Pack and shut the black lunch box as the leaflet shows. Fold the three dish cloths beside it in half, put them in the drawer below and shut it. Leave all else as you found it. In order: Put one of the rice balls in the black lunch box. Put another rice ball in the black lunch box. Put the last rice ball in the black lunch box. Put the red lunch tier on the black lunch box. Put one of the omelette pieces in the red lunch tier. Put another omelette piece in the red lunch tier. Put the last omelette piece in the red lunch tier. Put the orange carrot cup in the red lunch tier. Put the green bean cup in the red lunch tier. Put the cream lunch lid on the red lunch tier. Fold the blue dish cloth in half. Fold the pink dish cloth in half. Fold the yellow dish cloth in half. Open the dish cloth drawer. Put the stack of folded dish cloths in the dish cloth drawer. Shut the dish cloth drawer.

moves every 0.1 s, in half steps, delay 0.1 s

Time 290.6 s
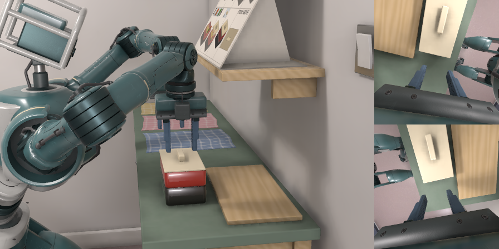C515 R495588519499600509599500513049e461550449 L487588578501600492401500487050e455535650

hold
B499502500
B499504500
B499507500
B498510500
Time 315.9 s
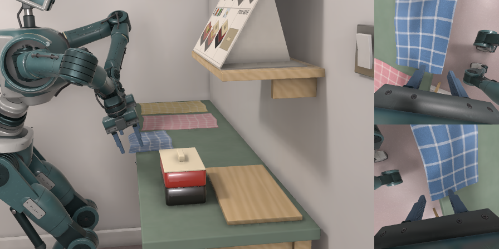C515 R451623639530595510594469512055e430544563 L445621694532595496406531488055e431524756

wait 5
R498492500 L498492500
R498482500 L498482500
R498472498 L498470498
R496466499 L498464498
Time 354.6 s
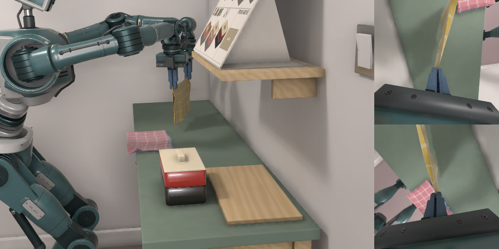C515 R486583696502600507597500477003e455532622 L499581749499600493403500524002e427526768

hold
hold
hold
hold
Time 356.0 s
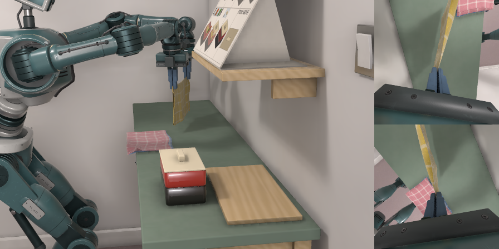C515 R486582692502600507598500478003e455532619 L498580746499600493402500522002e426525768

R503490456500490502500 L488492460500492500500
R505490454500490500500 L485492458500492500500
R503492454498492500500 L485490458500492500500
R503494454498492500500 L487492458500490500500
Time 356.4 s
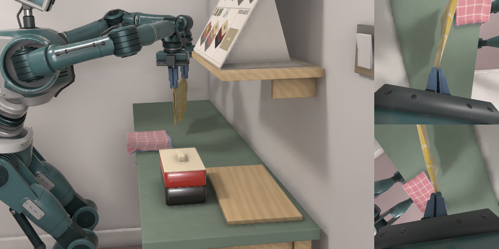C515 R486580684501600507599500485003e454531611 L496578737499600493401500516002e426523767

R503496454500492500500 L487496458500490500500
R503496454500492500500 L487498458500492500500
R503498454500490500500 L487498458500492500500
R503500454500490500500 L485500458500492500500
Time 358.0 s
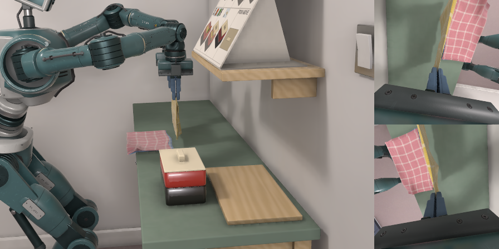C515 R489583647499600507600500510003e445537583 L484582702501600493400500490002e428517755

R501504485500496500500 L497506486500498500500
R500502492 L499502494
hold
hold
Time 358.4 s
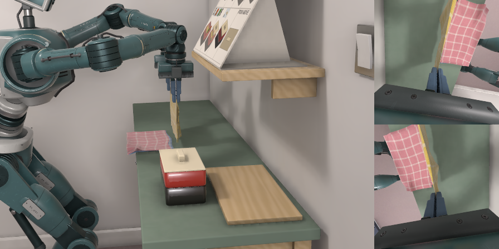C515 R489585644499600507599500513003e444538581 L483583698501600493401500488002e429517753

hold
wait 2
R494508499 L494508499
R487516499 L485516499
R483522497 L481524498
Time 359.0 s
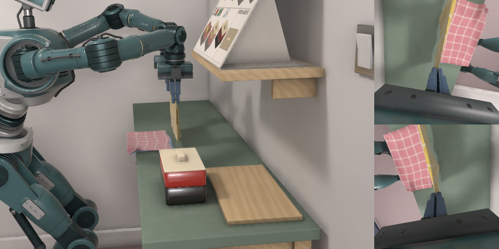C515 R488586644499600507599500513003e444538580 L482584698501600493401500488002e429517753

R481524496 L479526498
R477524497499500496500e488504482 L475524497500500498500
R474522495499500494500e486498480 L474520495501498494500
R473518495501500494500e483500477 L473516497501498494500
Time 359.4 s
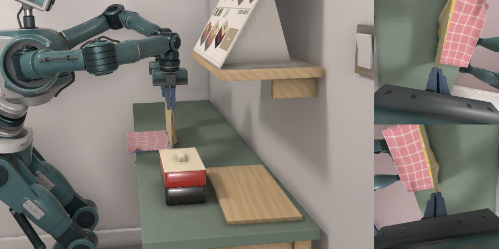C515 R484591643501600507599498513003e442539577 L478590698502600493401501488002e428518756

R474518495501500494500e486508480 L473518497501500494500
R475518497501500494500 L475518497501500494500
R475518497501500494500 L475518497501500494500
R474520495500500492500 L473518497501500494500
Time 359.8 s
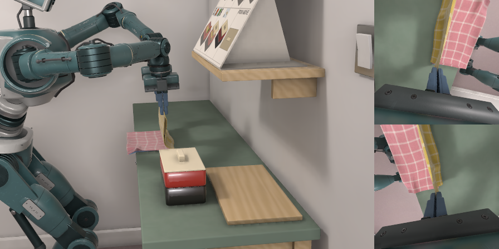C515 R478595642505600508599494512003e439541573 L472593697507600494401507488002e427516758

R474520495500500492500 L473520497501500494500
R475520497501500494500 L475520497501500494500e493484497
R475522497501500494500 L474520495501500494500e495484495
R474522495501500494500 L473520495503500493500
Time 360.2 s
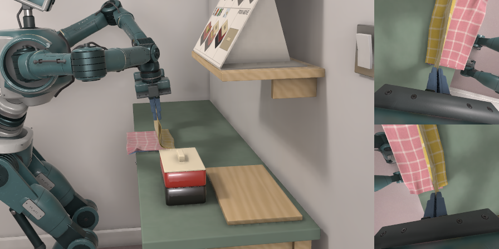C515 R473599642511599508599488512003e436542569 L467598696512599494401511488002e425513759

R474522495501500494500 L473522495501500494500
R474522495501500494500 L473522497501500494500
R475524497500500492500 L473524497501500494500
R475524497498500492500 L475524497500500492500
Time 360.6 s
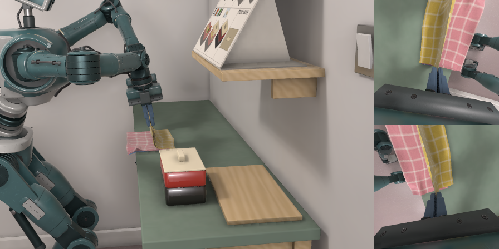C515 R467604641516598509598483512003e432544566 L461602695517598495402516488002e425511757

R474526495501500494500 L475524497501500494500
R474526495501500494500 L473524495501500494500
R474526495501500494500 L473524495501500494500
R475526497501500494500 L473526497501500494500
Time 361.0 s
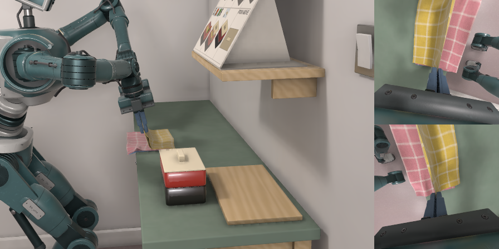C515 R462609640521597510597478512002e430547563 L455608694522597495403521488002e425510755

R475526497500500492500 L475526497501500494500
R474526495500500492500 L475526497501500494500e503494473
R474526495501500494500 L473526497503500493500e504496471
R477526497501500494500 L475524497503500493500e505502476
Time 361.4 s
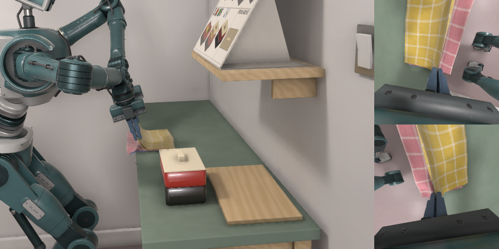C515 R456615640526596511596473512002e427549561 L450613694527596496404526488002e425509750

R481524496499500494500 L479522498501500494500e508508482
R485518497499500496500 L484518499e507508486
R487512499 L487512499499500496500
R493508497500500498500 L494508499
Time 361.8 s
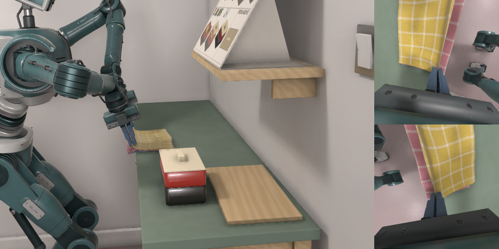C515 R452619639529595511595470512002e426552560 L446618693531595497405530488002e427510746

L498502500
R500500500
hold
hold
R500500500500500500540 L500500500500500500540
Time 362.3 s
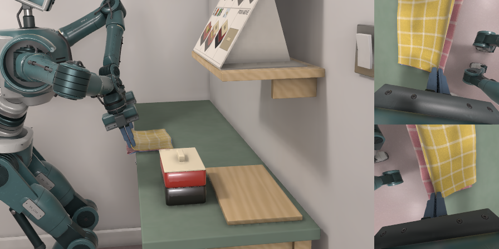C515 R452620639530595511594469512002e426552560 L445618693531595496406531488002e427511746

hold
hold
hold
hold
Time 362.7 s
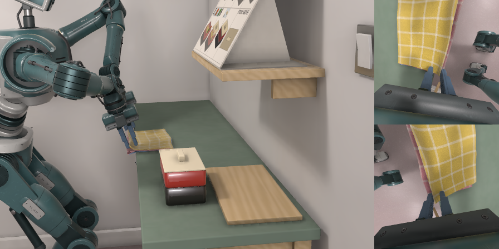C515 R452620639530595511594469512022e426552560 L445618693531595496406531488023e427511746

hold
hold
hold
R500498500
R500492500 L500492500
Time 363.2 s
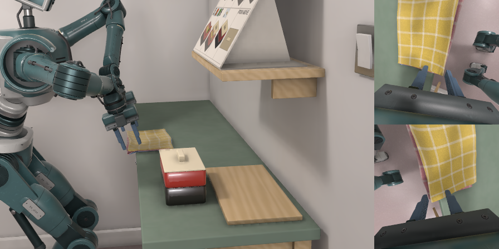C515 R452620639530595511594469512042e426552560 L445618693531595496406531488042e427511746

R500484500 L500484500
R500476500 L500476502
R500470500 L500470502
R500468500 L500468500
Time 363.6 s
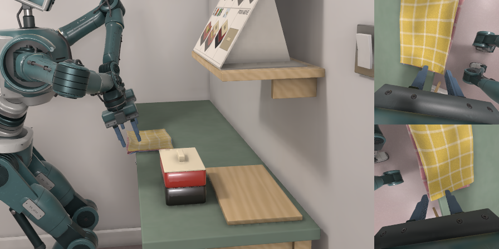C515 R451617639530595511594469512042e425551560 L445615693531595496406531488042e426509747

R500472500 L500472498
R500478500 L500480500
R500484500 L502484500502500500500
R500492500
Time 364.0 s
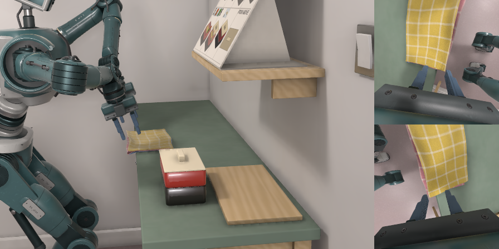C515 R451611639530595511594469512042e425549559 L445609693531595496406531488042e423505749

L500498500
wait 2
R500500500
hold
B497500500
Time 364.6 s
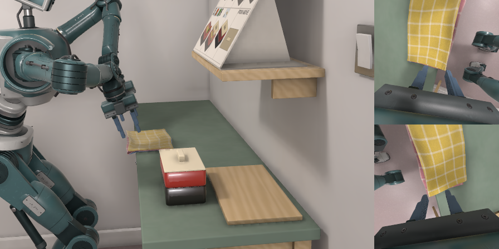C515 R452610639530595511594469512042e425549559 L445608693532595497406531489042e423504749

B487499500
B472498500
B458497500
B448496500
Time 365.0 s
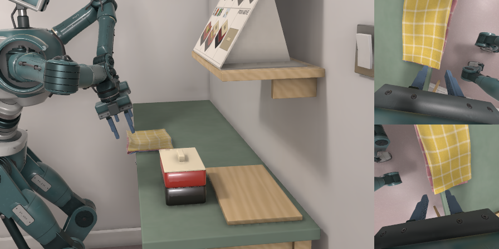C515 R444610637529595510594469512042e419549558 L438609692531595497406531489042e417504747

B442495500
B439495500
B440495500
B447496500
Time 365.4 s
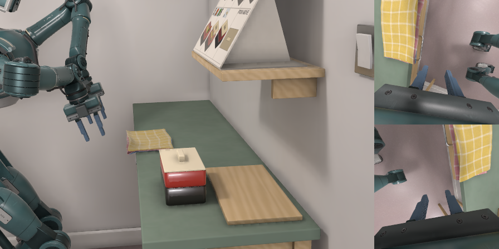C515 R420610631530595511594469512042e396549552 L414608685532595497406531489042e394504742

B457497500
B469498500
B483498500
hold
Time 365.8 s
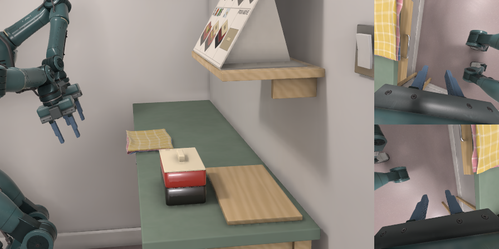C515 R403610627530595511594469512042e377549547 L397608681532595497406531489042e375504737

hold
hold
hold
hold
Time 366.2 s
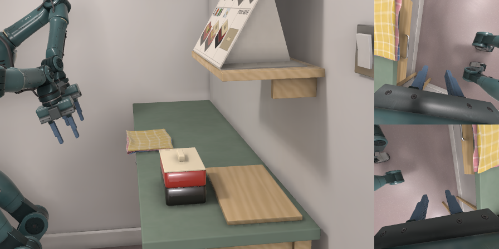C515 R403610627530595511594469512042e376549547 L397608681532595497406531489042e374504736

hold
L500506502498496502500
L499514506495492505500
L498522511492486510500
L499528513491480514500
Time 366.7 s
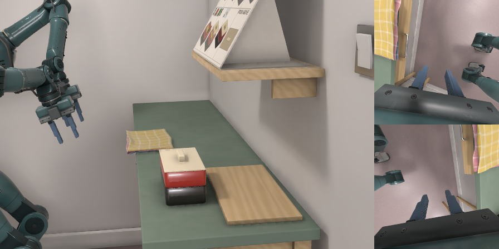C515 R403610627530595511594469512042e376549547 L397610681530595496405529485042e375506737

L499534515489478517500
L499536516487476517500
L497536517485476517500e509546545
L499536515487476515500e509558553
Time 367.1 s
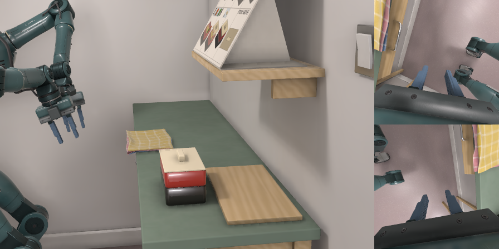C515 R403610627530595511594469512042e376549547 L397617685520598492406516469042e377512743

L499536516487476515500e506566558
L499534516487476517500e501566553
L499536516487476517500e496558550
L497536515487476517503e493556544
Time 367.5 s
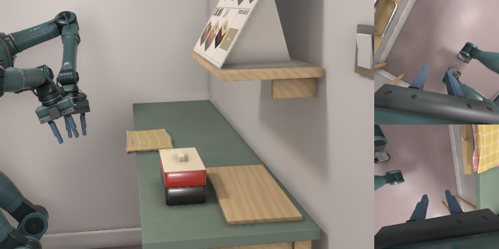C515 R403610627530595511594469512042e376549547 L397624688510598485413501452042e378525755

L499534515487476517500e490550541
L499534515487476517500e489544535
L499532515487478515500e489536527
L500528512488480513500
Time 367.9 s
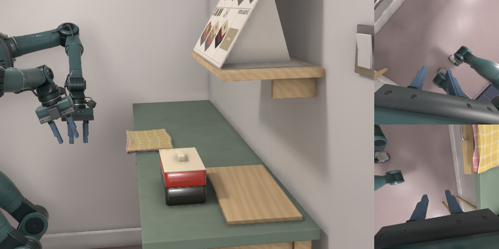C515 R403610627530595511594469512042e376549547 L396632691501597476423485437045e377536763

L500524510492484510500
L501516506495488507500
L501508504497494505500
L500502502
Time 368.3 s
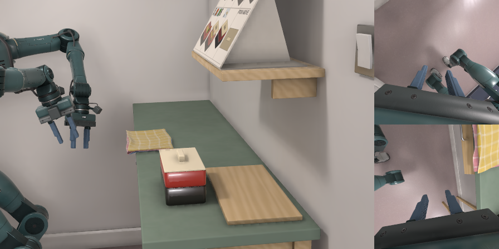C515 R403610627530595511594469512042e376549547 L396637693496595470433475430045e375542767

hold
hold
L500500498
L501502487496498499500
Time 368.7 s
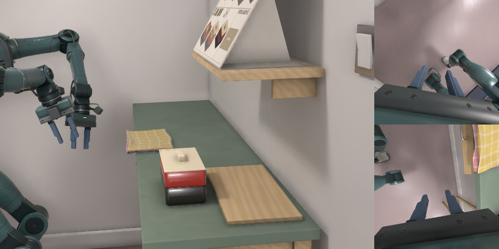C515 R403610627530595511594469512042e376549547 L396637694496595469434474430045e375542767

L504504471488494500500
L509506453478488501500
L514506438467482501500
L519502425457476501500
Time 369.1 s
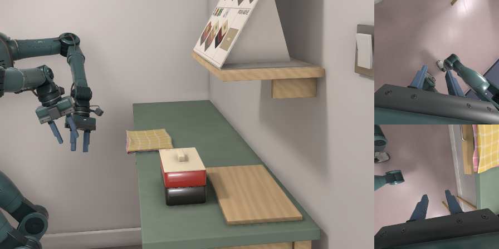C515 R403610627530595511594469512042e376549547 L397638686498591458438466429045e375546767

L527498415451470502500
L535492413447464501500e493568497
L545488419441458502500e489572496
L555482431437452503500e481580498
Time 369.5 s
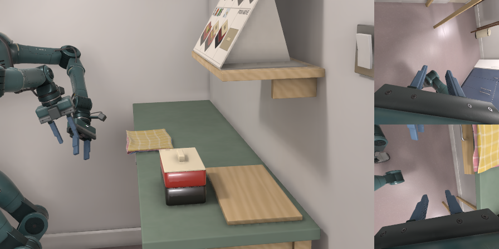C515 R403610627530595511594469512042e376549547 L404637668510570429455440434045e374559767

L564482452437446503500e473586497
L571484477439440502500e465590497
L572488501441438502500e458588496
L572498530446434503500e454582495
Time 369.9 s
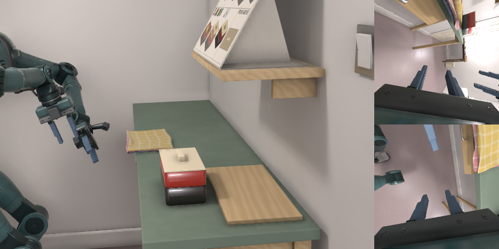C515 R403610627530595511594469512042e376549547 L417634660541535416480414454045e369576766

L562508552449434502500
L550518571457436501500
L536526584463438499500
L525530589469444500500
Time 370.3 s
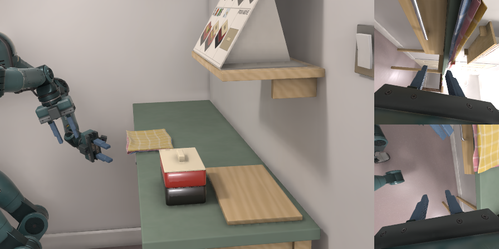C515 R403610627530595511594469512042e376549547 L429636672576509436496402481045e359593765

L512534585476450501500
L502532577482458500500
L497526562487466499500
L495520546492476500500
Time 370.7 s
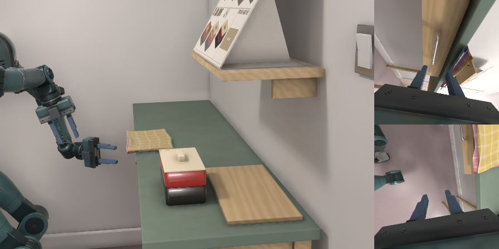C515 R403610627530595511594469512042e376549547 L431643689593501464500400497045e349602764

L495512526496486501500
hold
hold
hold
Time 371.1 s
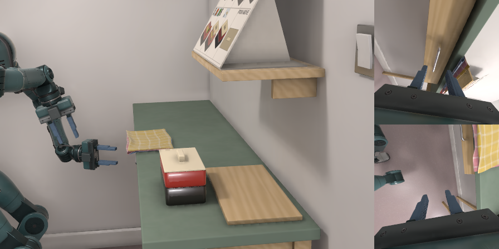C515 R403610627530595511594469512042e376549547 L431645694596500473500400500045e346605763

hold
hold
L502498500
hold
L502500500
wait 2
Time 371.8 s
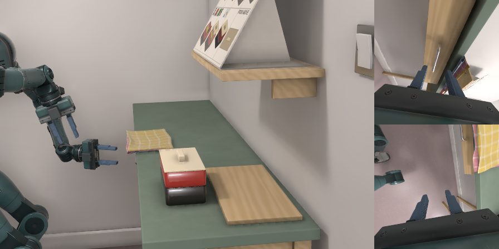C515 R403610627530595511594469512042e376549547 L431645694596500473500400500045e346605763

L506500499
L515500495500500500497
L527500490
L532500489
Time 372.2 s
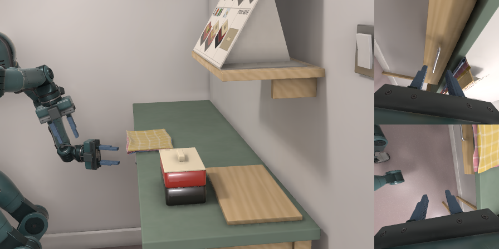C515 R403610627530595511594469512042e376549547 L433645693596500473500400500042e347605762

L538500488
L542502487500500500497
L542500485e529496472
L542500485
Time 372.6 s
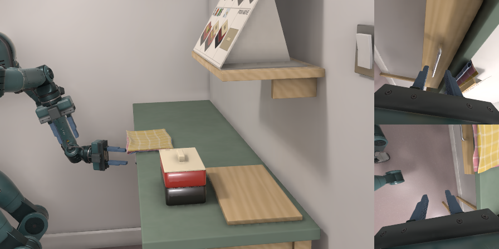C515 R403610627530595511594469512042e376549547 L442645690596500473500400500039e351605758

L542500487
L542502487500500500497
L538502488
L534500489
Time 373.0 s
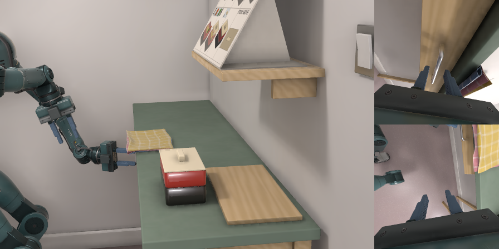C515 R403610627530595511594469512042e376549547 L451645687596500473500400500036e356604751

L527500490
L519502494
L510500498
L504500499
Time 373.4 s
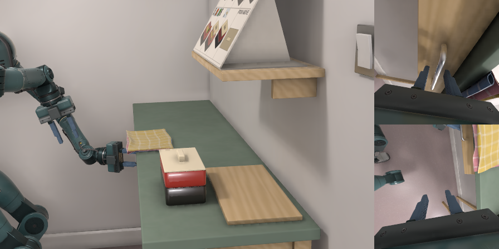C515 R403610627530595511594469512042e376549547 L456646686596500473500400500036e360604746

hold
L500500500
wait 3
L498500502
hold
